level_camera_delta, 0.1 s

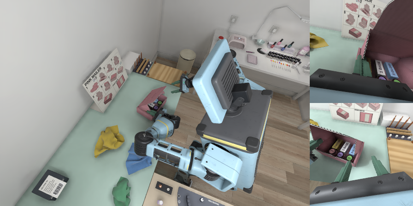R 205 869 741, -72 67 21, 7 -23 97, 60. L 29 943 571, -82 25 52, 53 -2 85, 2. Base. Camera 1037, 6 82 56, 100 -8 0

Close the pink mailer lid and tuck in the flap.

R506482507504478478500 L499500500500500500498 B500500500
